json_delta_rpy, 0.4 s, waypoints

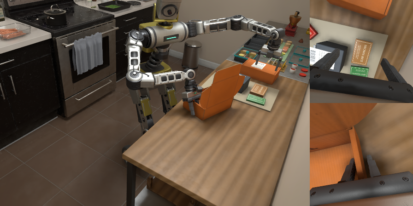R 500 -115 871, 45 -1 -89, 0 -100 1, 30. L 522 444 1028, -6 9 -99, 94 35 -3, 110. Base. Camera 1255 -1028 1684, -64 53 -56, 60 80 7

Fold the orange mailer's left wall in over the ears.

{"right": {"position": {"x": -6.5, "y": -1.3, "z": 40.2}, "rotation": {"roll": 0.0, "pitch": 0.1, "yaw": 0.6}, "grip": 0.42}, "left": {"position": {"x": 10.5, "y": -14.6, "z": -34.7}, "rotation": {"roll": -0.2, "pitch": -0.1, "yaw": 0.0}}}
